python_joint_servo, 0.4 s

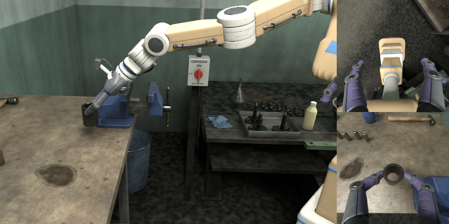R joints 75 5 93 55 34 -18 -1, 549 -662 1020, 48 -50 -72, -72 -69 0, 40, tips 0 -27 146, 0 30 146. L joints 121 -13 -98 94 -72 29 -70, 284 -26 1159, 0 0 -100, 0 -100 0, 126, tips 0 75 146, 0 -74 147. Torso joints 646. Camera 957 83 1400, -64 -64 -43, -72 70 3
right.servo_j([1.305, 0.093, 1.623, 0.959, 0.601, -0.310, -0.025])
right.gripper.move(0.040)
right.move_thumb(0.000, -0.027, 0.146)
right.move_index(0.000, 0.030, 0.146)
left.servo_j([2.116, -0.236, -1.711, 1.644, -1.252, 0.502, -1.217])
left.gripper.move(0.126)
left.move_thumb(0.000, 0.075, 0.146)
left.move_index(0.000, -0.074, 0.147)
torso.move(0.646)

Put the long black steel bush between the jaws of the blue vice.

right.servo_j([1.440, 0.011, 1.522, 1.334, 0.849, -0.472, -0.304])
right.gripper.move(0.026)
right.move_thumb(0.000, 0.002, 0.134)
right.move_index(0.000, -0.015, 0.125)
left.servo_j([2.116, -0.238, -1.710, 1.642, -1.252, 0.502, -1.217])
